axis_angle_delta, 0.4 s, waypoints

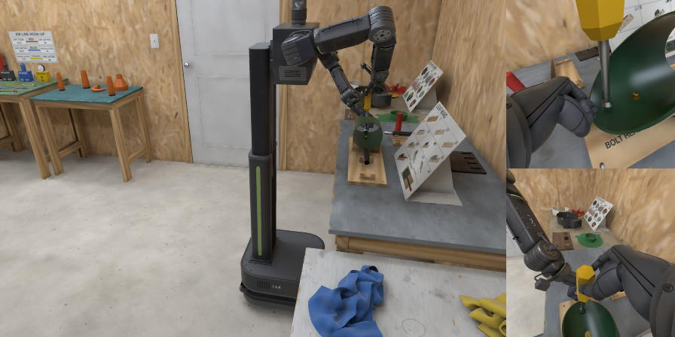R 376 130 1141, -42 33 -85, 60 80 1, 13, tips 13 22 105, 13 58 105, 5 38 52, -9 36 47, -19 36 42. L 383 156 947, 1 -50 -86, -100 3 -3, 0, tips 17 -37 68, 14 -42 105, 5 -36 63, -9 -34 55, -19 -32 50. Base. Camera 270 -1672 1595, -23 87 -43, 97 24 -3

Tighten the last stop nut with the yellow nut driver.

right position: 0.3 -0.1 0.1; rotation: -0.01 0.03 1.00 3.3; gripper: 0.0; thumb: 0.7 2.8 -1.1; index: 0.4 -2.6 -1.0; middle: 0.0 0.0 0.0; ring: 0.0 0.0 0.0; little: 0.0 0.0 0.0
left position: 0.0 0.0 -0.2; rotation: 0.50 0.87 0.06 0.2; thumb: 0.0 0.0 0.0; index: -0.1 -0.6 0.1; middle: 0.0 0.0 0.0; ring: 0.0 0.0 0.0; little: 0.0 0.0 0.0
base: 0.0 0.0 0.0
